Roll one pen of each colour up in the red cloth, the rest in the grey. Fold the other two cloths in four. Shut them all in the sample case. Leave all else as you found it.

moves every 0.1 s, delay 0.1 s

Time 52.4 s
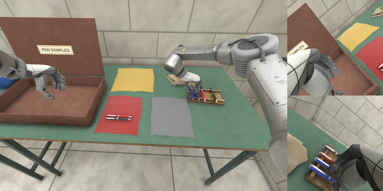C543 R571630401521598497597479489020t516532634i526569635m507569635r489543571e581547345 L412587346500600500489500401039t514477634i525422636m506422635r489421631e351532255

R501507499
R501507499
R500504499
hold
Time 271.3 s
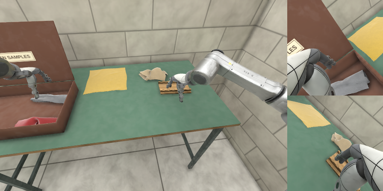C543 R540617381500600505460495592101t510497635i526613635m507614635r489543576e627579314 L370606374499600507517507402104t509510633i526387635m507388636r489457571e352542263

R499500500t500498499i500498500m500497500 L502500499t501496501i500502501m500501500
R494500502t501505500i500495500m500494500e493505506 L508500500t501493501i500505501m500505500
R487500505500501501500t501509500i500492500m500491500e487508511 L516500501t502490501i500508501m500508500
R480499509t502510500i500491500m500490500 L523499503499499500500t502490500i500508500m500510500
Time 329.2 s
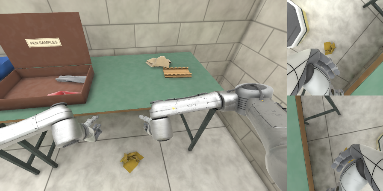C543 R499644355435535568549587502049t513518634i526583636m507583635r489543571e595582335 L438638345512532594504405532035t514475634i526424636m507424635r489457571e362591270

R498505499504486488500 L492499497
R498506499504486489500 L492499498499501501500
R497506499504485489500 L492499498499501500500
R497505500504485489500 L492499498498501500500
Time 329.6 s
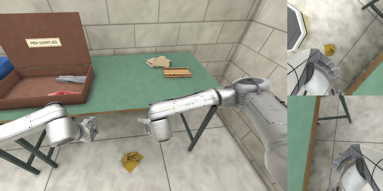C543 R497647354428542555561577519049t513518634i526583636m507583635r489543571e592578338 L435637345514534593506406534035t514475634i526424636m507424635r489457571e360588268

R497505500504485488500e489485508 L492500498
R497506500504485488500e489485508 L492500498499501501500
R496506501504485489500e490486507 L492499497499501501500
R497506501503485489500 L493499498498501500500
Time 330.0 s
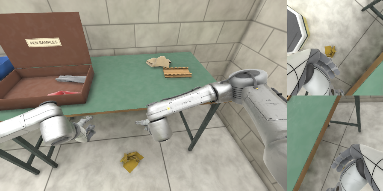C543 R496649354425552542566564539049t513518634i526583636m507583635r489543571e588572341 L432637344515536592507407536035t514475634i526424636m507424635r489457571e358585265

R497506501503485489500 L493499498498501500500
R496506501503485489500 L492499498
R496506501503485489500 L492499498499502501500
R496507501503485489500 L492500498
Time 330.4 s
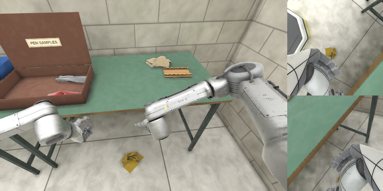C543 R494652354427562528565551556049t513518634i526583636m507583635r489543571e584567343 L428637343516538591507408538035t514475634i526424636m507424635r489457571e356582263

R496506501504485489500 L492499498499501500500
R496506501504485489500 L492499497498501500500
R496506501503485489500 L492499498
R495507500503485489500e482485506 L492500498499501501500
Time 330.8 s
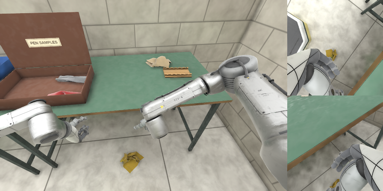C543 R492655354432572516557538573049t513518634i526583636m507583635r489543571e579562345 L425636342518541590508409540035t514475634i526424636m507424635r489457571e354578261

R495506501504485489500 L492500498498501501500
R495506501504484489500 L492499497498501500500
R496506501503485489500 L493499498499501500500
R495507500503485489500 L493499498499502500500
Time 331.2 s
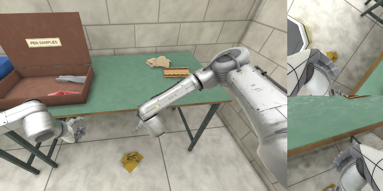C543 R491658355442581506544525586049t513518634i526583636m507583635r489543571e571557347 L421636341519543588509410542035t514475634i526424636m507424635r489457571e352575258

R495507501503485489500 L492499498
R495507500504485489500 L492499497499501501500
R496506500504485489500 L492500497498501501500e497490497
R495507500503484489500 L492500498
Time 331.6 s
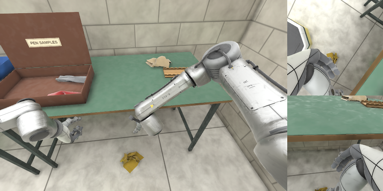C543 R489661355455589499527514595049t513518634i526583636m507583635r489543571e563553347 L418636341520544587511410543035t514475634i526424636m507424635r489457571e351572256

R495507501503484489500 L493499498499501500500
R495508500504485489500 L493499498499501500500
R495507499504485489500 L492499498498501501500
R496508500504485489500e472491498 L492499498498501501500
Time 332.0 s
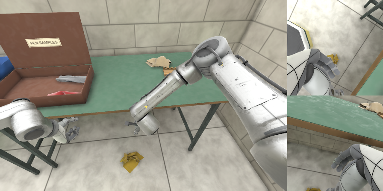C543 R487665355471596496506506600049t513518634i526583636m507583635r489543571e554550347 L415635340521546586511411545035t514475634i526424636m507424635r489457571e350569254

R496508500503485489500e474493498 L493499498499501500500
R495507500503485489500e474493497 L492499498499501500500
R495506500504485489500e474494496 L493499498499501500500
R496508499503487490500 L494501497498501501500
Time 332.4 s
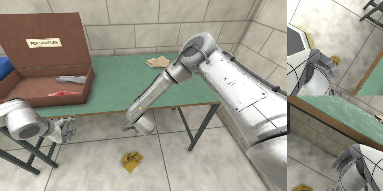C543 R486668355488599497484501599049t513518634i526583636m507583635r489543571e543547346 L411635339523548585513412547035t514475634i526424636m507424635r489457571e349566252

R496506499502489492500 L494498498499501501500
R497504499502491494500 L496498498499501500500
R499504499502494496500 L498500498
R500502499501497498500
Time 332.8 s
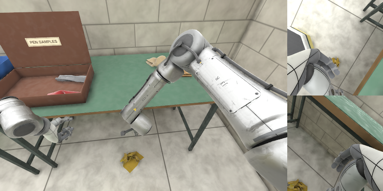C543 R485669355499600499469500595049t513518634i526583636m507583635r489543571e535544344 L409633338524550583513413548035t514475634i526424636m507424635r489457571e349563250

hold
hold
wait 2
R501502500 L501502500
R501505500e500505500 L501505500e500505501
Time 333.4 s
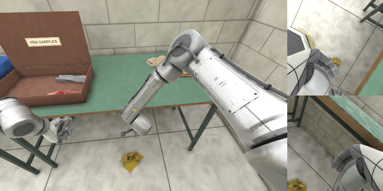C543 R484669355500600500467500594049t513518634i526583636m507583635r489543571e534544344 L409634338524550583513413548035t514475634i526424636m507424635r489457571e349563250

R500509499e500509500 L501509499e500509500
R500512499e500512500 L501511499e500512500
R501514499e500514500 L501514499e500515500
R501518499e500518500 L501518499e500518501
